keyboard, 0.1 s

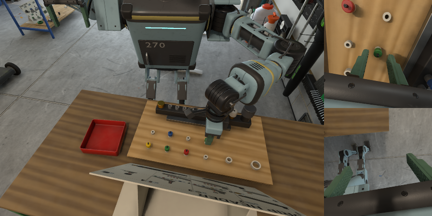R -344 305 715, 0 100 0, -100 0 7, 110. L 165 576 381, 0 100 0, 21 0 98, 38. Base. Camera 629, -1 74 67, 100 1 0

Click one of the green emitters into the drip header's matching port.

L> f5
